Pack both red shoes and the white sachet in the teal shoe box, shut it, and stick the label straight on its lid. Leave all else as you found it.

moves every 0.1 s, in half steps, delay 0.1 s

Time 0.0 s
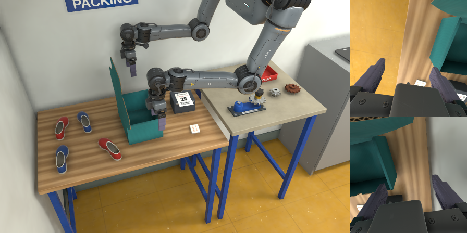C541 R443720596500600500467500594094e530671618 L483719493500600500467500594094e572671504

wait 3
Le499500508
hold
R502500500 L504502500
R510502497 L525510492500500502500
R520504495 L553522484500504506500e557516514
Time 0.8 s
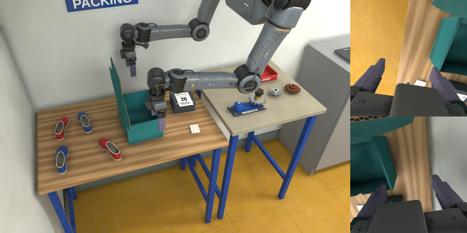C541 R443720596500600500467500594094e530671618 L483719493500600500467500594094e572672505

R534508494498502502500 L584532474499524510500
R541508491 L604536466497546514500
R551510488496502502500 L613534460495560516500
R557510486496502502500 L615528456493566519500
R561512486496502504500 L615520452489568519500
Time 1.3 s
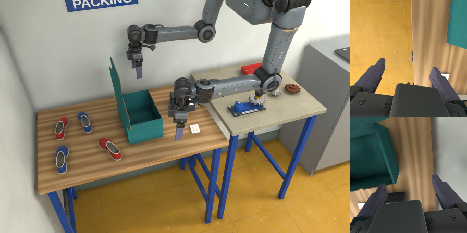C541 R452721594498600498468501595094e540674619 L506727486489599500497500600094e598675512

R561512486496502504500 L613516448487570517500e568484557
R561510486496502504500 L612512444485570515500
R561510484496502502500 L612510442483568513500
R561512486496502502500 L614508444481566511500e570488473
R561512486496502504500 L616504441479564512500e606480436
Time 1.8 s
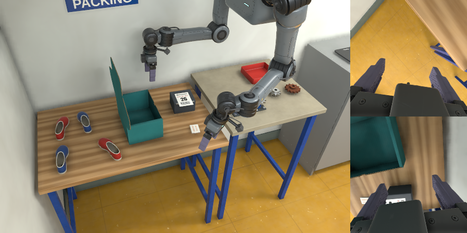C541 R469724590495600495470504595094e558675622 L538731472473596500558517580094e614671527

R559512484496502504500 L618500437479562510500e608470444
R551510490496502502500 L612500442481560509500e597462457
R539506491 L608498440479558510500e588456464
R535506489498500502500 L612498436476554508500e578454470
R528506494498500502500 L612496436476552508500e570452471
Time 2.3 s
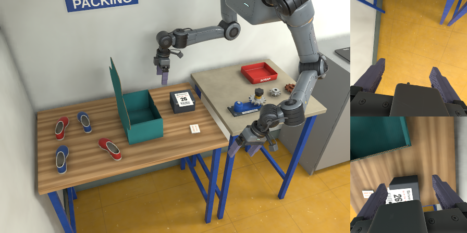C541 R484727587492599491472506596094e572674627 L569731456463593499589535529094e642663514

R520504497 L612496438478550508500e560452470
L612494436478548506500e552454466
R502500500 L612494436478546506500
L612494436478544506500
L612494436478540506500
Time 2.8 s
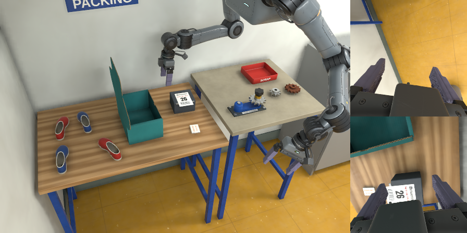C541 R488728586491599491472506596094e576673629 L601730439457590499588542478094e658649505

R500500498 L606494438482534503500
L598494443484528503500e518464451
L577494454488520501500e511474459
L552498470494512500500
L527500486
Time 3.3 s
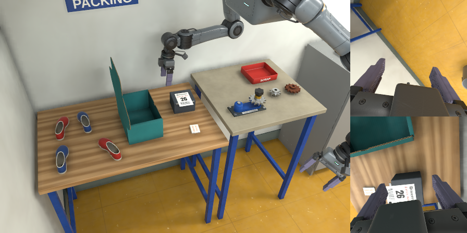C541 R489728586491599491472506596094e576673629 L628728423453588498575538447094e666638492

hold
L500500502498500498500
hold
hold
hold
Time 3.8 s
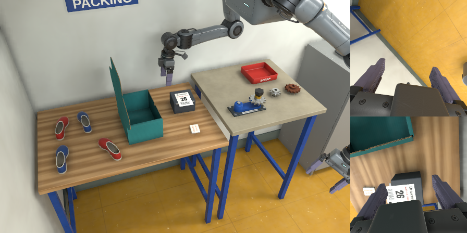C541 R488728586491599491472506596094e576673629 L632728422454589497574537444094e666637491

B500501497
B500502493
B501502487
B501503482
B501505477
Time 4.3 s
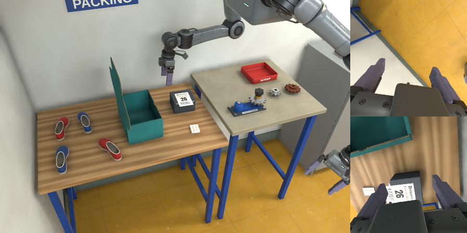C541 R489728587491599491474506596094e577673629 L629728420454589498573537443094e665637488

B501506472
L500500498 B502507467
B502508462
B502509458
B502510453
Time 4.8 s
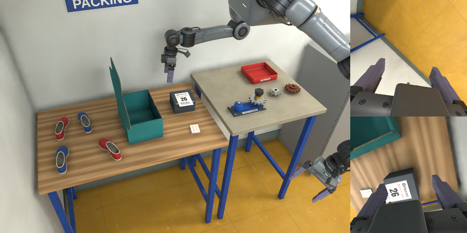C541 R492728595490599492485506599094e584673626 L612728413454589504566537435094e655637476

B502511449
B503512444
B503513441
B503513437
B504514434
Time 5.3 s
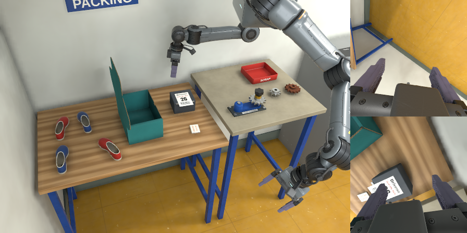C541 R499728607488599494505507600094e596673619 L580728405455589513551537423094e635637458

B504515431
B504515428
B504515425
B504516423
B504517421
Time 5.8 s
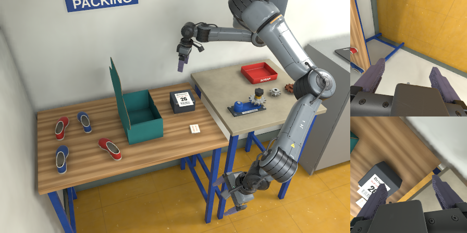C541 R513728621487599497532507595094e609673606 L536728404461589524529537412094e604637440

B505517419
B505517418
B505518416
B505518416
B505518415
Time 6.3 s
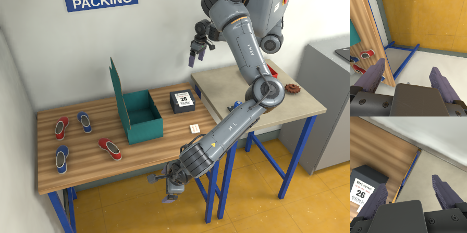C541 R532728631487599502560507580094e619673587 L487728418470589535500537407094e563637432

B505518415
B505517415
B504517416
B504517417
B505517418
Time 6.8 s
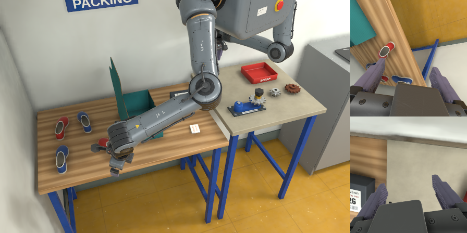C541 R555728635488599506582507557094e623673566 L443728448483589543470537412094e519637437

B505517420
B504517422
B504516424
B504516426
B504515428
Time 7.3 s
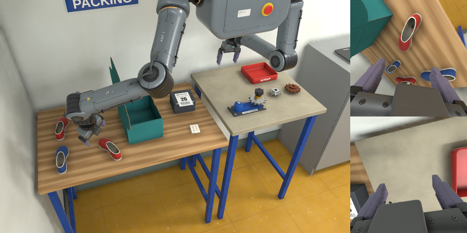C541 R576728632490599509595507529094e620673545 L413728487497589546445537425094e482637454

B504514431
B504514435
B503513439
B503512442
B503511446
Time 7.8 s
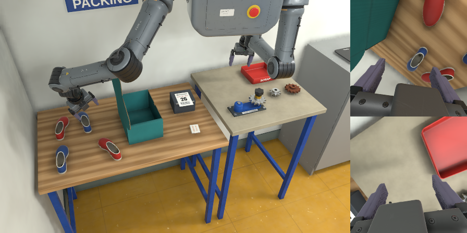C541 R593728625493599511600507503094e613673529 L398728527509589545427537442094e456637476

B502511451
B502510455
B502508459
B502507464
B501507469
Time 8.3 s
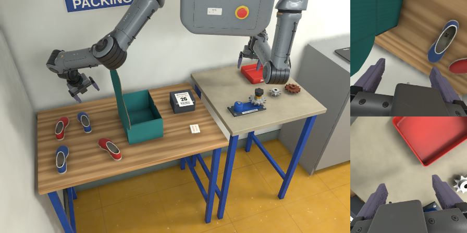C541 R603728617495599512599507485094e605673519 L394728557517589543418537457094e441637497

B501506474
B501504479
B501503484
B500502489
B500502494
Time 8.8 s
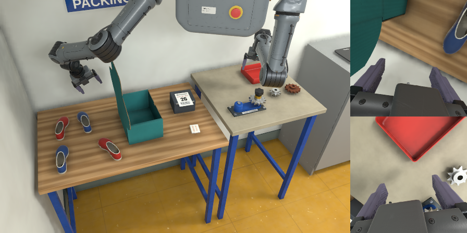C541 R609728612497599513597506476094e601673515 L394728572521589541414537465094e435637508

hold
hold
hold
hold
hold
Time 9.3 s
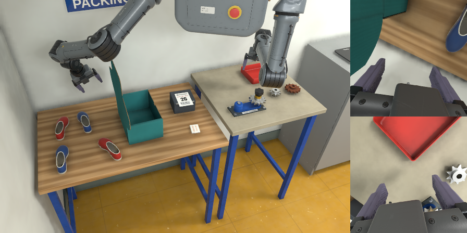C541 R609728611497599513596506475094e600673514 L394728574522589541414537465094e435637509

hold
R500510500e500510500 L500510500e500510500
R500526500e500526500 L500526500e500526500
R500540500e500538500 L500540500e500540500
R500548500e498542500 L500548500e500544502
R500550500e498542500 L500550500e498544502
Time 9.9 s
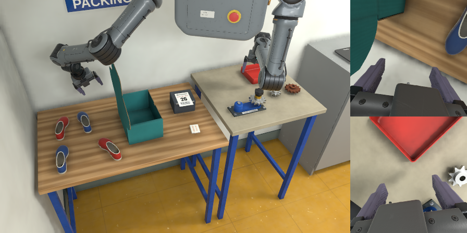C541 R609733611497599513596506475094e600678514 L394733574522589541414537465094e435642509

R500542500e500542500 L500542502e500542500
R500528500e502542500 L500528500e502538496
R500512500 L500512500
hold
hold
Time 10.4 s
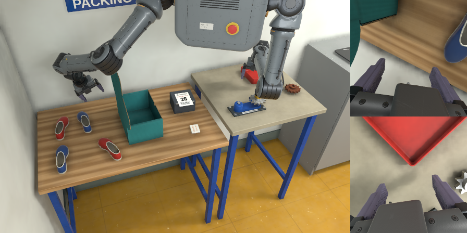C541 R609743611497599513596506475094e600688514 L394743574522589541414537465094e435652509

L500502500
hold
L496502498500500500474
L477504488500502502500
L456508475498506502500
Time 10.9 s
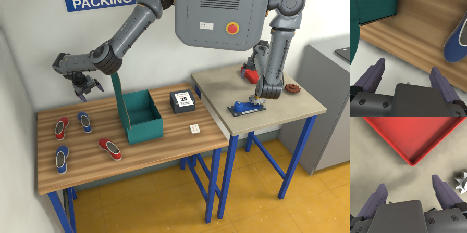C541 R609743611497599513596506475094e600688514 L393743574522589541414537466094e435652509

L429518461496510502500
L412524454494512504500
L419522458494514504500
L433520465492514505500e438468583
L439520466492514507500e447474592
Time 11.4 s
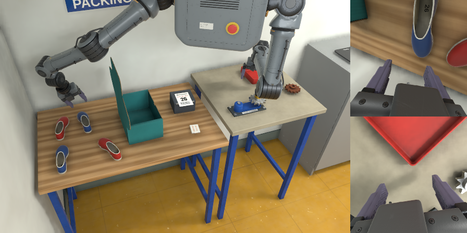C541 R609743611497599513596506475094e600688514 L374748563524590535410534474068e420646523

L430512451487518513500e461484593
L417500430480522522500
L428486423476522524500
L455476429478520524500
L471472432478518522500
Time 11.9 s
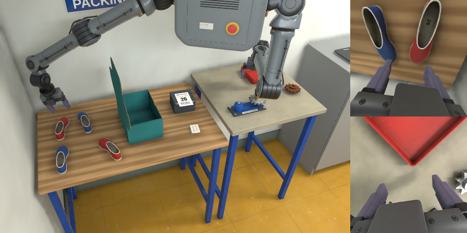C541 R609743612497599513596506475094e600688514 L356748547514598517402516488068e410640542

L476468440479514520500
L483470453483512517500e517478435
L492488467489510511500e519502461
L501516482494506504500e508512493
L500522498
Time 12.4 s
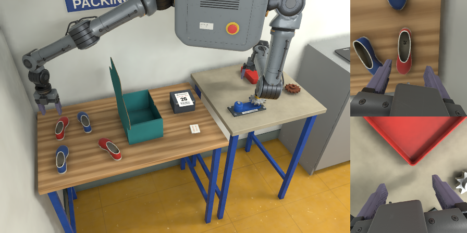C541 R609743611497599513596506475094e600688514 L351742534500600501400500499068e413633524

L498510504
L500502500
hold
hold
hold
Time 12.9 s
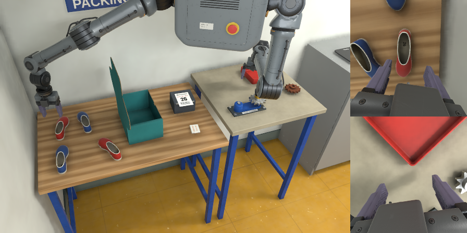C541 R609743611497599513596506475094e600688514 L351744534500600500400500499068e413635525

L508520503500494500500
L518542505500486500500
L520566505500486500500
L516580503500488500500
L508568505
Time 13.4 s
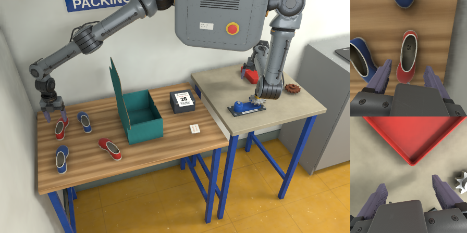C541 R609743611497599513596506475094e600688514 L355755534500600500400500491068e414640528

L506554502500498500500e502544576
L500540498498500500494e506540584
L494528500e511534565
L490520503e508518525
L498518498e504504496
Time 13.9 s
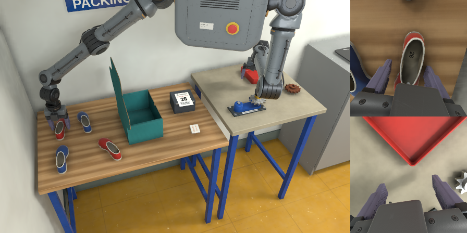C541 R609743612497599513596506475094e600688514 L355768536500600500401500489068e416653548

Le501500492
L502504496500500500494
hold
L500500498500500500494
hold
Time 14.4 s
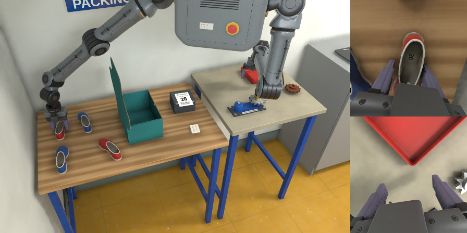C541 R609743611497599513596506475094e600688514 L355769535500600500401500489050e416653548

L500500500500500500494
hold
L502500500500502500494
hold
hold
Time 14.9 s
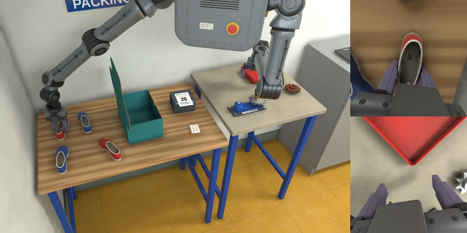C541 R609743611497599513596506475094e600688514 L355769535500600500401500489043e416653548

L500500500500500500494
hold
L500500500500498500504
hold
L500500500500500500504
hold
R498500496502500498500 L502494500
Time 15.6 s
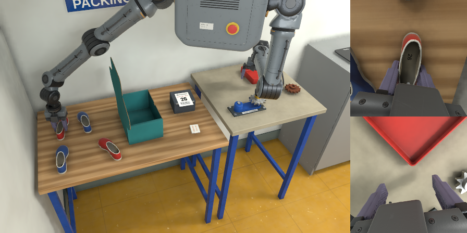C541 R609743611497599513596506475094e600688514 L355769535500600500401500489040e416653547

R493500488504502496500 L502482500e485468463
R489500483506504494500 L500466498e482450441
R489500483508504493500 L498452498
R493500488 L498454500
L498468502
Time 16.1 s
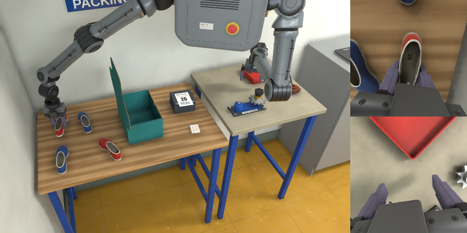C541 R607743608502598517596503473094e608687509 L355761535500600500401500489040e413644537

R498500500 L498482504
hold
hold
hold
hold
R498498500 L500496500
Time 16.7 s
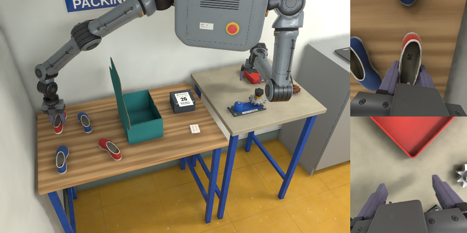C541 R606743608502598517596503472094e608687508 L355758535500600500401500489040e412639532

R500488500e506488500 L500488500e502488496
R500476500e504474500 L500476500e502476498
R500464500e500464500 L500464500e502464498
R498456500e502460500 L500454500e499454492
R500452500e504460502 L500452498e499450492
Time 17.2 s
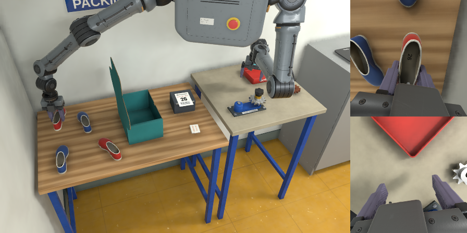C541 R606736608502598517596503472094e609682508 L355752535500600500401500489040e412634532

R500456500e502460502 L500458500e500456496
R500460500e502460500 L500460502e500462498
R500462500e502460500 L500460500e500462498
R500460500e502460500 L500460498e500460498
R500462500e502460500 L500462500e500462500
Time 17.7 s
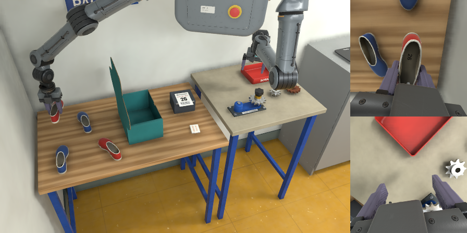C541 R606724608502598517596503472094e609671508 L355740535500600500401500489040e412622530

R500462502e500460500 L498462500e500462500
R500462500e500460500 L500460500e500460498
R500462500e500460500 L500460500e500460498
R500464500e500460498 L500462500e500462500
R500464500e502460498 L500464500e500462500
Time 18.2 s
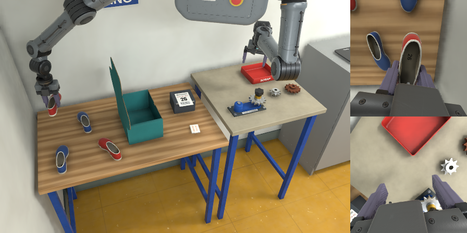C541 R606713608502598517596503473094e609660508 L355729535500600500401500489040e412611530

R500462500e502460500 L500462500e500462500
R500462500e500460500 L498460500e500462500
R500466500e500460500 L498464500e500466502
R500474500e498462500 L500474500e503474510
R500486500e498476500 L500488500e503486508
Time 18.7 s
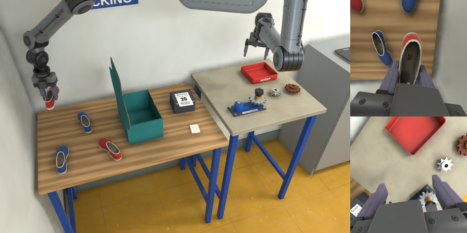C541 R606703608502598517596503472094e609649508 L355719535500600500401500489040e412601531

Re500492500 L500496502e500496502
R500500498500500500500 Le500500498
hold
hold
hold
B500500503
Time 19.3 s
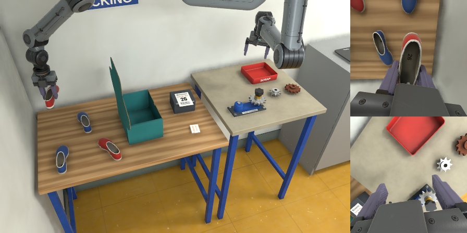C541 R606702608502598517596503472094e609646508 L355718535500600500401500489040e412599532

B500500509
B500500518
B500500528
B500500537
B500500545
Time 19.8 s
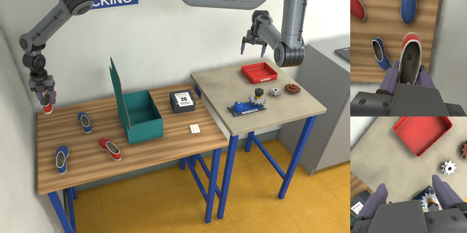C541 R601702612501598518598503479094e610646511 L356718523500600500402500482040e412599525

B500500552
B500499558
B500499564
R500500500 B500500570
B500500574
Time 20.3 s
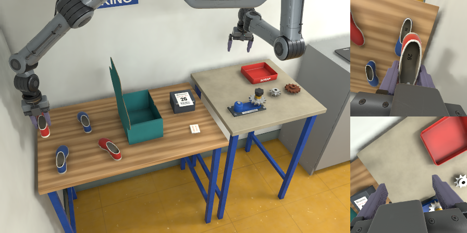C541 R584702623497598517600503501094e614646525 L364718482501600500408501461040e418599498

B500500577
B500500579
B500500580
B500499579
L500500500 B500499578
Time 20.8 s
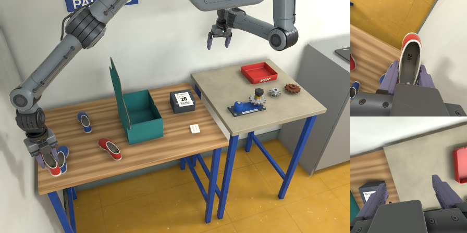C541 R556703631492598515595503530094e614646547 L388718430500600500424500435040e434599463

B500500576
B500500573
B499500569
B499500563
B500500557
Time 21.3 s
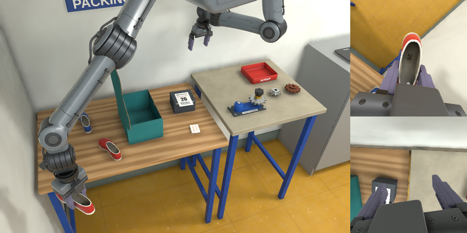C541 R530702630488598513583503556094e608646566 L424718391500600500445501417040e460599435

B500500550
B500500543
B500500534
B500499525
B500499516
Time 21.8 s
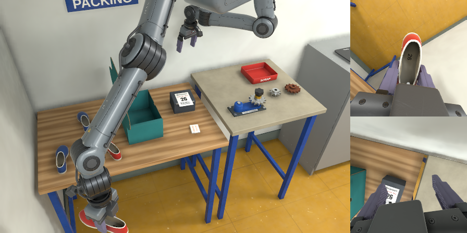C541 R514703626486598510572503569094e602646577 L450718373500600500459500409040e480599421

B500500508
hold
hold
hold
hold
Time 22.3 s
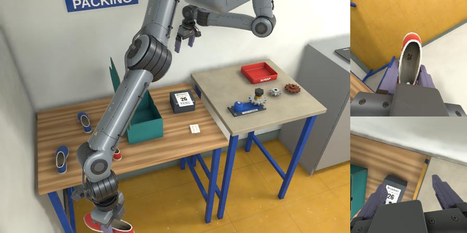C541 R512702626486598510571503570094e601646579 L453718371500600500461500408040e484599419

hold
L490510525500488500500
L482520553500474500500
L484528583500456500500
L494530605500438498500
L511526618500428498500
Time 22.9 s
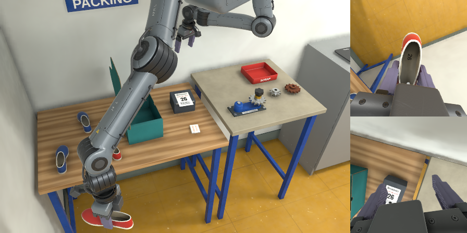C541 R512702626486598510571503570094e601646579 L450722382500600500480500402040e489601419

L525518621500428498500e588536520
L539510620500430498500
L543506619498434498500
L545502619498438498500
L543500621500442500500e582536546
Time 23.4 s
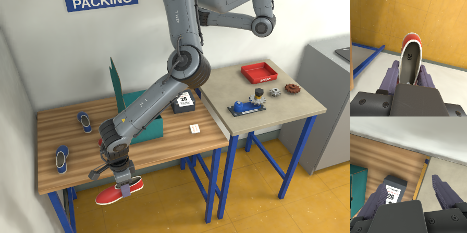C541 R512702626486598510571503570094e601646579 L457726414503600499545498411040e512609425

L539498622500446502500e578536554
L535498622498448502500e570534559
L529496622498450504500e565532563
L525498625498454504500e561532568
L519498625498456506500e553530572
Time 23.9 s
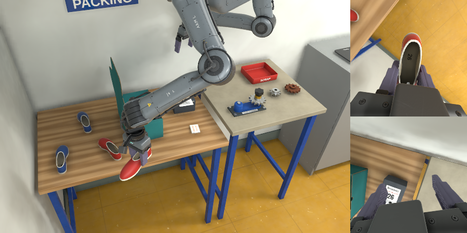C541 R512703626486598510571503570094e601646579 L467726448501600499583498445040e533619441

L513498625500458506500e547524573
L507496626500460506500
L501498626498462506500
L495500627499464508500
L489500625501464508500
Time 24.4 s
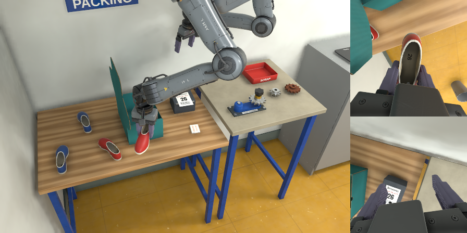C541 R512702626486598510571503570094e601646579 L470725483497600497598503482040e543625459

L483498624501466508500
L477500624501468508500
L473502620501468508500
L467504621503470508500
L461506619503472508500
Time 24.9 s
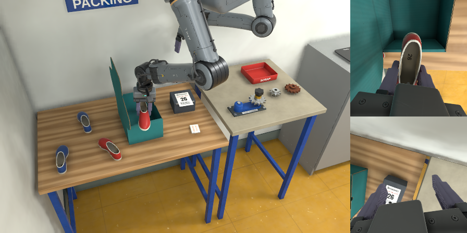C541 R512702626486598510571503570094e601646579 L464725518490599496598510514040e526636459

L456508615501474508500
L455510604500482506500
L458514587500492506500
L472520556
L482522527
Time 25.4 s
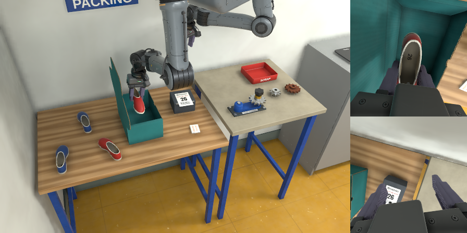C541 R512702626486598510571503570094e601646579 L452728547484599494593517533040e502648477

L493516509
hold
hold
hold
L494526496
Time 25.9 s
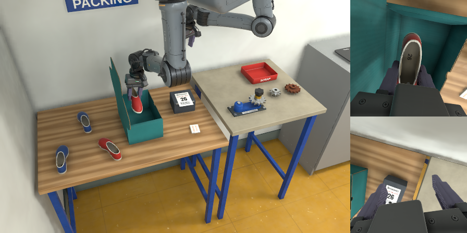C541 R512702626486598510571503570094e601646579 L450732551484599494593517533040e501649482

L488554497
L488574497
L486584497
L486588495
L486584495
